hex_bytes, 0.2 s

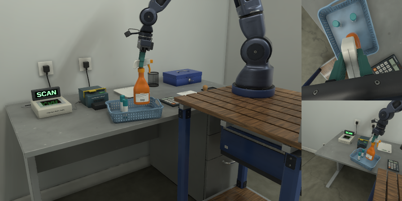R -52 206 1283, -18 98 -3, -18 0 98, 24. Camera 464, 0 29 96, 100 1 0

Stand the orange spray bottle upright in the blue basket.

7CC7FD93B800800800FCE
